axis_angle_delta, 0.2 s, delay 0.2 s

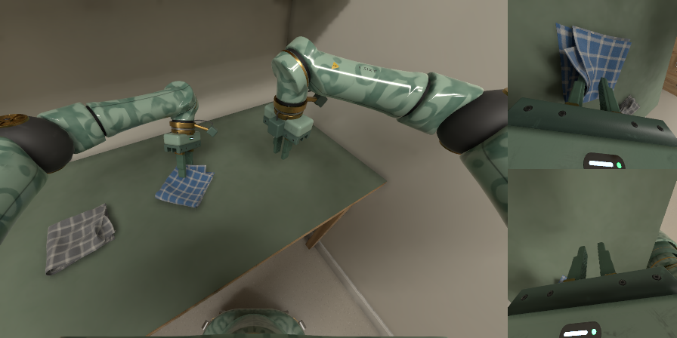R 531 -75 924, -1 1 -100, -78 -63 0, 20. L 526 213 841, -52 8 -85, -82 23 52, 24. Base. Head 0 50. Camera 195 0 1252, 64 0 -77, 0 -100 0

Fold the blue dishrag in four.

right position: 0.0 0.0 0.0
left position: 0.6 -0.1 0.0; rotation: 0.87 0.38 0.30 0.3; gripper: 3.4
base: 0.0 0.0 0.0
